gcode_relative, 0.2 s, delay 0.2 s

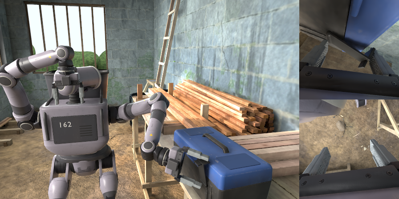R 277 8 336, 0 0 -100, 0 100 0, 94. L 628 483 144, 60 78 -16, -3 22 98, 94. Camera 1208 178 552, -95 20 -23, 20 98 0

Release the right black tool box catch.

T2 G91 G1 X1.5 Y-23.7 Z4.1 A-4.1 B-0.2 C0.0 S94.0
